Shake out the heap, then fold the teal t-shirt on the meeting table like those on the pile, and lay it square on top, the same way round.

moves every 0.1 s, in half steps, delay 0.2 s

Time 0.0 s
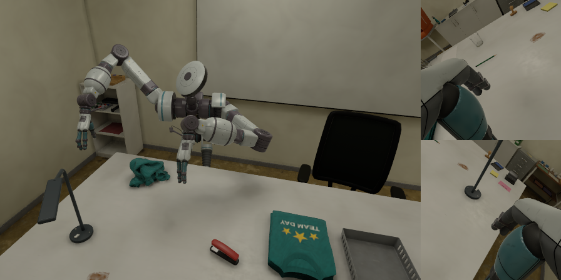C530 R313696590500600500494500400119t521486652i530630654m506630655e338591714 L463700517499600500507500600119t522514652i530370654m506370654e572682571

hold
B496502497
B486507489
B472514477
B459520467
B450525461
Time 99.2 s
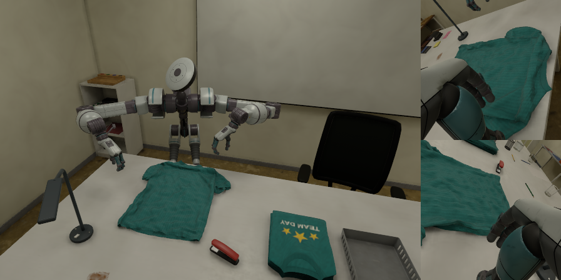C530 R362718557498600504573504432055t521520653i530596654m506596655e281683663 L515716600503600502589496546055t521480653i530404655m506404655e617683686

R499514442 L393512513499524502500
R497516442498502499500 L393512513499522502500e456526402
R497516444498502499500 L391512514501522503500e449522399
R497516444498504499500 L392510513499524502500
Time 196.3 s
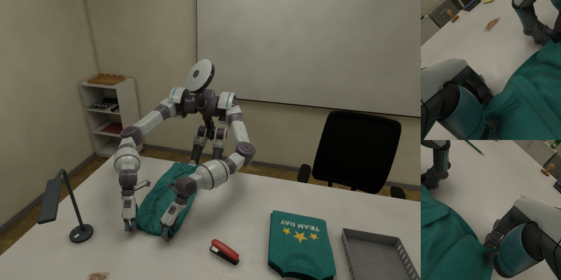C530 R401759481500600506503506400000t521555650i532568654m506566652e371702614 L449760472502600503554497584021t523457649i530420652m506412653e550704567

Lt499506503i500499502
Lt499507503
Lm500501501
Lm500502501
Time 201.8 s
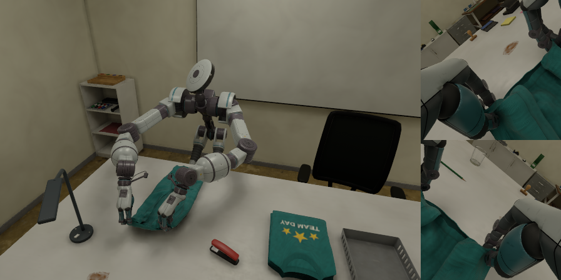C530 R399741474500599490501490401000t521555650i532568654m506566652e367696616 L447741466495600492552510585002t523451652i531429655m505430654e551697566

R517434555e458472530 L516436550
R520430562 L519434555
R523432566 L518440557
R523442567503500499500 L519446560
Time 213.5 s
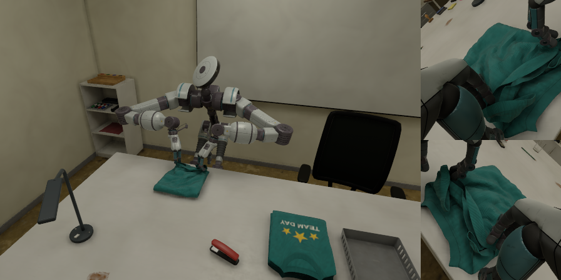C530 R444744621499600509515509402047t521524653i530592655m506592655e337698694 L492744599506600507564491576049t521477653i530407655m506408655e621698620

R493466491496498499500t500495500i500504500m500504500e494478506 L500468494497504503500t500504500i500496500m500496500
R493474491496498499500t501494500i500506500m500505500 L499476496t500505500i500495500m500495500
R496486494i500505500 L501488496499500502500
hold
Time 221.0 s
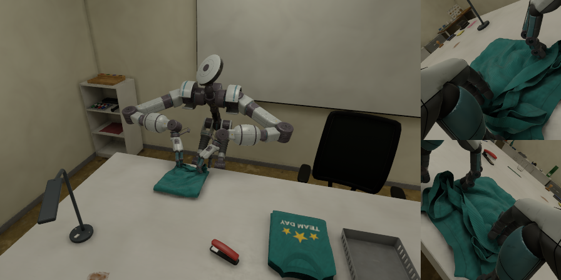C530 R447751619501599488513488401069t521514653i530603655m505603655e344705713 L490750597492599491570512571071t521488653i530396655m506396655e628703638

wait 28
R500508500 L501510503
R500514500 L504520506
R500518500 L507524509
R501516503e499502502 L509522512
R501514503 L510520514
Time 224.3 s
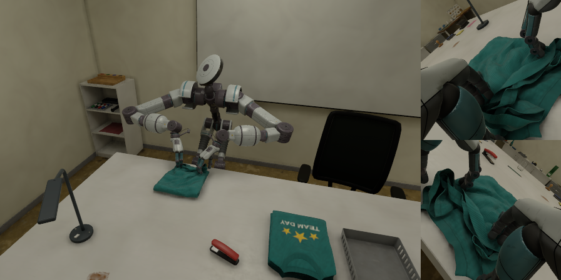C530 R447753619501599488513488401069t521514653i530603655m505603655e344706713 L491752597492599492570512571071t521488653i530396655m506396655e628704638

R501512503 L507520515
R501516503 L505522510
R499518502 L502524505
R500514500 L501516503
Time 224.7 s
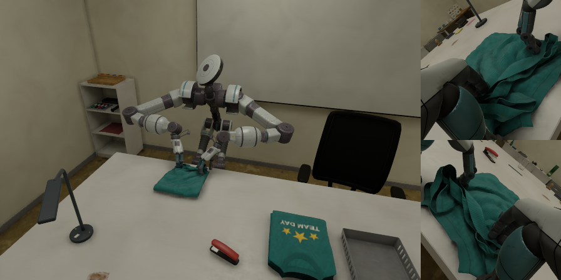C530 R447756620501599488512488401069t521514653i530603655m505603655e344707713 L492756600492599491570512571072t521488653i530396655m506396655e630706640

hold
R500502500 L500504500m500500499
Rm501500500
hold
Lm500501500
hold
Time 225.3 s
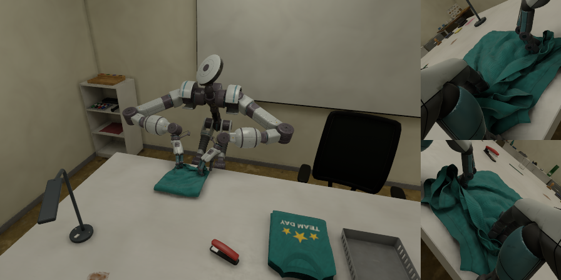C530 R447758620501599488513488401069t521514653i530603655m506603655e344708714 L493758601492599491570512571072t521488653i530396654m506395654e630707641

Ri499500500 Lt501501500i500501500
Ri499499500m500499500 Lt501500500m500502500
R500502500498500499500 L500504500499500502500
Rt500501501 Lt500499500i500502500
R500504500496500499500t500505500i500498500m500499500 L500506500497500503500t500496500i500503500m500501500
R498506499496500501500t501509500i500495500m500497500 Lt501491500i500505500m500502500
R498508499494500500500t501515498i500492499m500495499 L501508498497498503500t501485500i500508500m500504500
Rt501519498i500488499m500493499 L499508497497500503500t501480498i500512499m500507499
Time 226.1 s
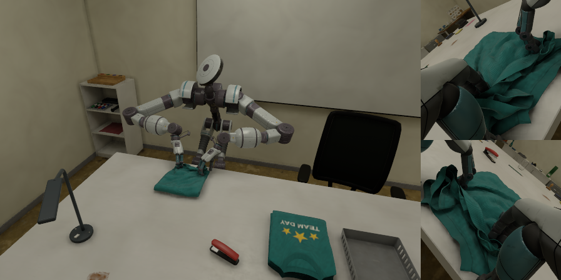C530 R448758620502599487513487402068t521514653i529602655m506603655e344708714 L492758601490599490570514570071t521488653i530397654m506396654e631707642

R499508497496500499500t500497500i501500500m500498500 L501510498497500503500t501481497i500513498m500508499
Rt499494501i501501500m500499500 Lt500490499i500509499m500507500
R499504497t499495501i501500500 L501504498t500501501i500503500
R499506496t500504500i500494500m500498500 L499504497i500502501m500503501
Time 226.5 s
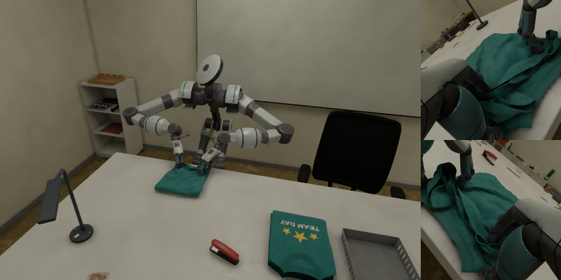C530 R447758620502599484513484402045t522529652i529593654m506596654e344709716 L492759601489599488569516570043t522469651i530408654m506403653e632708643

Rt500512498i499489499m500496499 L497506497m500503501
R499508496t501522496i499485498m500492499 L498506495t500499500i500504500m500504500
R500506494t502524494i500483496m500490498 L498508495i500504500m500504500
R500504494t502521494i500484496m500490498 L498508495t500493499i500506499m500505499
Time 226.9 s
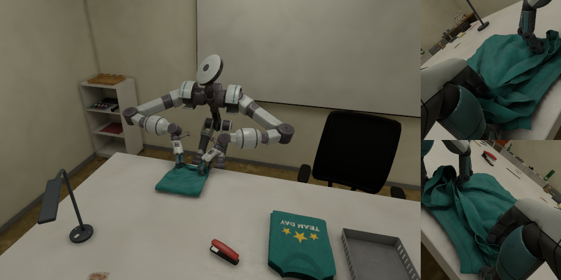C530 R447758619502599484513484402042t522530652i530590654m506595654e344709716 L492759600488599488569517570039t522468652i530411654m506407654e632708643

Rt501511497m500492499 L497508497t501487497i500510498m500507499
R499504496t499502501i500495500 L497508497t501482496i500512497m500508499
Rt499497502i500498501m500498501 L497506497t501487497
R501504496t498495502i500500501m500499501 Lt500493499i500507499m500505500
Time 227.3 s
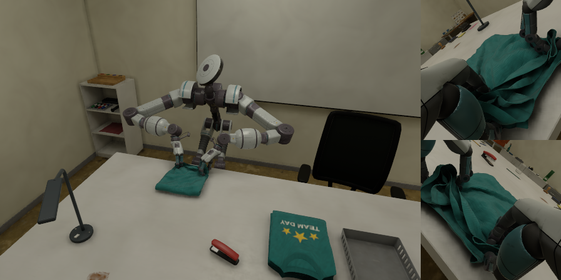C530 R447759618502599483513483402008t524551647i530576651m506584652e344710715 L491759600488599488569517570029t523463651i530416654m506412653e631709642

Rt498494502i500501501 L501508498t499500500i500504500
Rt499494502i500502501m500500501 Lt499503501i500502500m500502500
R498504499t499494502i500503501 Lt499504501i500501500m500501500
Rt499495502i500503501 Lt499504502i500500501m500501501
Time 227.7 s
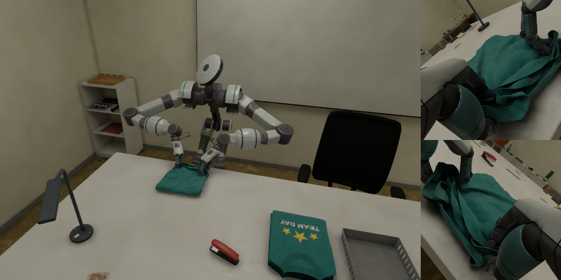C530 R448759618502599483513483402012t523546650i530575653m506583653e344710715 L491759599488598487569518570017t523456650i530421653m505417653e631709642

Rt499496501i500503501 Lt499504501i500499501m500500501
Ri500503501m500500501
Rt500498501 Lm500501500
Rt500498501 Lt500502501
hold
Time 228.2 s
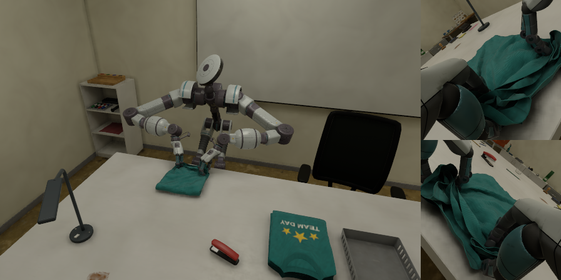C530 R448759618502599483513483402020t522540652i530577653m506583654e344710715 L491759599488598487569518570023t522462652i530420654m505417654e631709642

hold
Ri500502501 Li500499500
Lt499502500
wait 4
Rt500498500 Li500499501
Rt500495500i500504500 Lt500503501i500498501m500500501
Rt499493500i500505500m500501500 Lt500504501i500497501
Ri500506501 Lt500505501i500497500m500499500
Rt499494501i500505501
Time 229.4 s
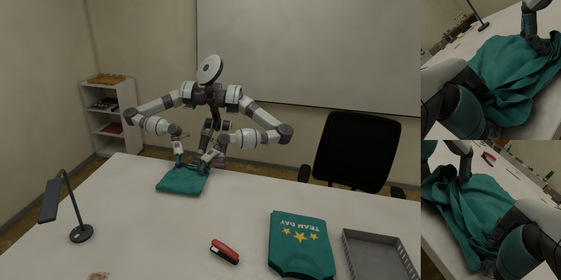C530 R448758618502599483513483402024t522537652i530580654m506583654e344710715 L491759599488598487569518570026t522464653i530418655m505417655e631709642

Rt500496501 Lt499503501i500499500m501500500
Rt500499501i500498500m500497500 Lt499502500m500499500
Rt500503500m500499500 Lt500494499i500504499m500502500
R499508497t501512497i500491498m500496499 Lt501486497i500509498m500505499
Rt502521494i500486496m500493498 Lt501481494i499513496m500507498
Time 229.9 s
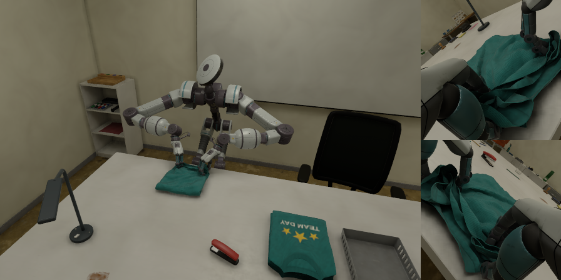C530 R448758618502599483513483402026t522535653i530582654m506583654e344710715 L491759599488598487569517570027t522464653i530417654m506416654e631709642

Rt503527491i500482494m500490497 Lt502475490i499518494m500510497
Rt502522491i500484494m500491497 Lt502476490i499518494m500509497
Rt502519493i499484495m500492498
Rt501519492 Lm501507498
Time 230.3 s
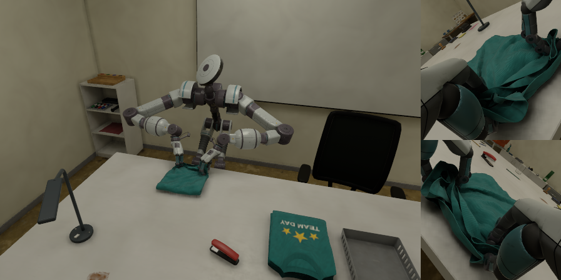C530 R448759618502599483513483402005t523551649i530574653m506578653e344710714 L491759599488598487569518570010t522452650i529423653m505421652e631709642

Ri499483494m500492498 L501508498t503479492i500517495m501508498
Rt502521491i500481493m500491497 Li500518494
R498508499 Lt503478491i500519494m500509498
Rm501491497 Lt503477491
Rt502522491i499481493 Lm500509497
Lt503476490i500520493m501509497
Ri499480493m500491497 Lm501510497
Rt502523490 Lt503475490
Rm500490497
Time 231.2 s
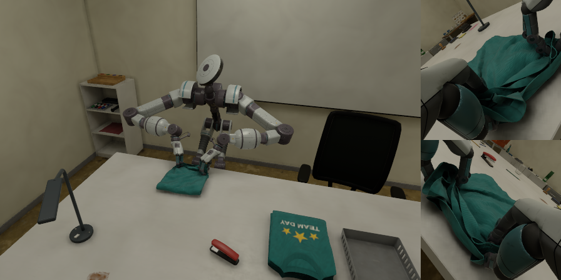C530 R448759618502598483513483402003t523551650i530573654m506575653e344710715 L491759599488598487569518570008t523452651i531424654m506423654e630709642

Ri500479492 Lm500510496
Rt502524489 Li498521492
Rt502525489m501490496 Lt503474489
hold
hold
hold
Rm500489496
hold
hold
Ri498479492
Rt501526489
hold
Ri498479491
Rt501527488i498478491m500489495
hold
hold
Ri497478491
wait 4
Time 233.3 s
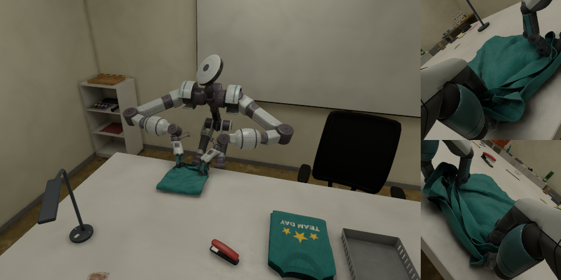C530 R448758618502598483513483402002t523550651i529573655m505574654e344710714 L491759599488598487569518570007t522451651i529424654m505424654e630709642

hold
hold
hold
R496510499502502501500
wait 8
R496504499 L501504498
R496498499 L501498498e501488496
R497490497 L501490496m501510496
R498482495m501489495 L501480496
R498476495e496480494 L499476497m501510496
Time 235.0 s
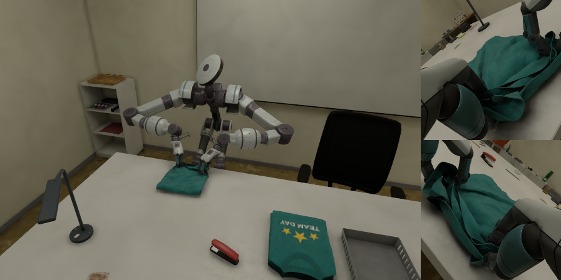C530 R448758617502599483512483402002t523550651i529573655m505573654e344710714 L491758599488598488569517570007t522451651i528424654m505424654e630708641

R498472495 L499472497
R497472497 L499472497
R499474497 L499472497
R499476496 L499474497
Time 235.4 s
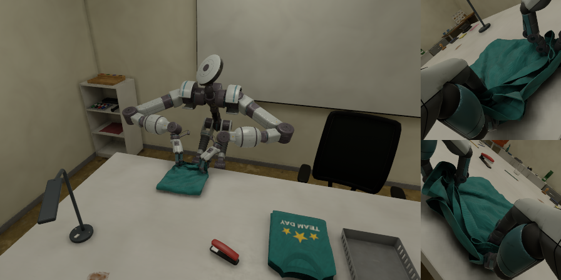C530 R447753616502599483512483402002t523550651i529573655m506573654e344706713 L491753598488599488569517570007t522451651i528424654m506424654e630705640

R499476496 L499474497
R499478496 L499480497
R499484497 L499484497
R498492499
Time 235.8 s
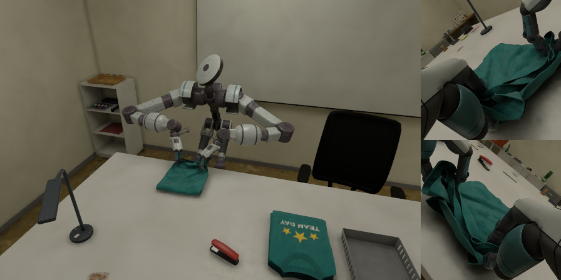C530 R447748616502599484512483402002t523550651i529573655m506573654e344704712 L490748598488599488569517570007t522451651i528424654m506424654e630704640

hold
R500500500
hold
hold
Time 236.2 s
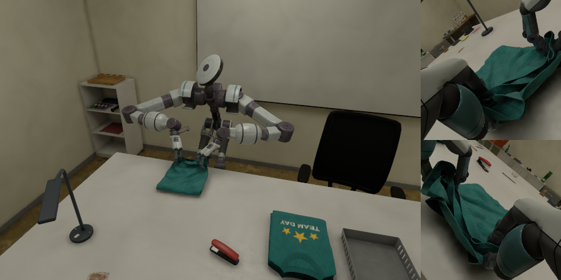C530 R447746615502599484512483402002t523550651i529573655m506573654e344703712 L490746597488599488569517570007t522451651i528424654m506424654e630703639

hold
R499492497498500499500 L499490497499498502500
R498482493499502497500 L498480493501498504500
R496468488497502497500 L498470489501496504500
R493460483498504495500e497480497 L499464485501494504500
R492456480498504495500 L497458484500494506500
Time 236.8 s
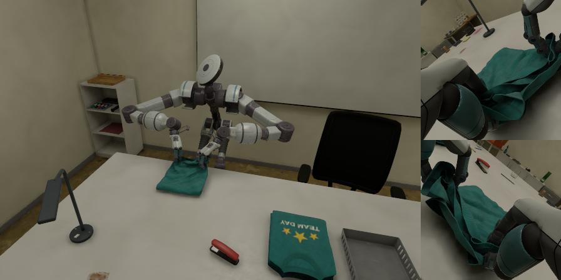C530 R447743614503598482511482402002t523550651i529573655m506573654e344703712 L490743596487598488568518572007t522451651i528424654m506424654e630702639

R492456480498504495500 L495458483502496507500e499482496
R494458481496504494500 L495460483502494507500e498482493
R492456480496504494500 L496460482500494506500
R492458480498504495500 L497460484500494506500
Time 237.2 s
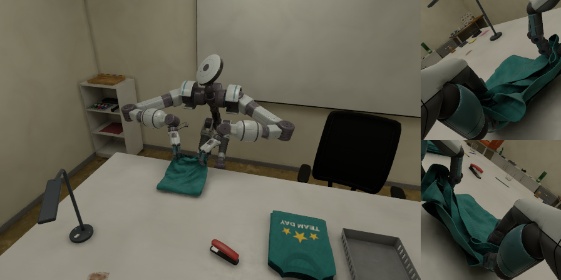C530 R445735610506598481508480402002t523550651i529572655m506573654e343699711 L489735593483598488564520574007t522451651i528424654m506424654e629700638

R494456481498504495500 L495460483500494506500
R495456479496504494500e500482494 L496460482500494506500
R493456478 L496462482500494506500
R493458478498504495500 L496462482500494506500
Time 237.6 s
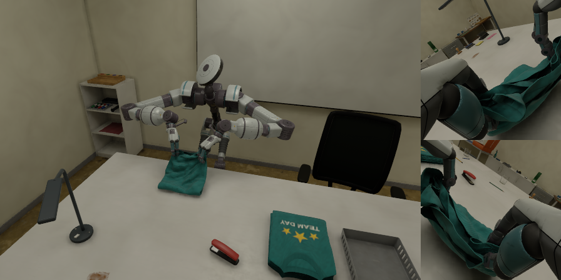C530 R444726606510597479504478403002t523550651i529572655m506573654e343697710 L488727590479597488560522577007t521451651i528424654m506424654e629697637

R494458481498504495500 L495464483500494506500
R493458478496504494500 L496462482501494504500t504474489
R493458478495504496500 L496462482501494504500
R493458478496504494500 L494462481500494506500e494486494
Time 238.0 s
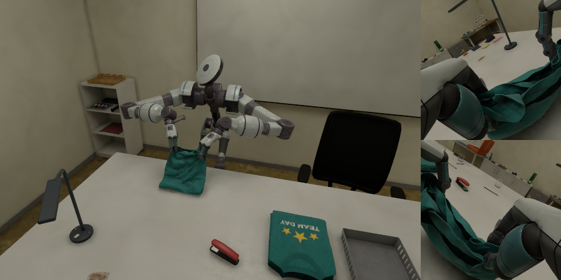C530 R443717602513596476501476403002t523550651i529572655m506573654e343694708 L487719586476596487556524579007t521451651i528424654m506424654e627696636

R493460478498504495500 L496466482500496506500i501522492e496486494
R493468483497504497500e501484492 L496472486500496506500e495490496
R496478488 L498480489m500511496
R496484492 L498488493499498502500
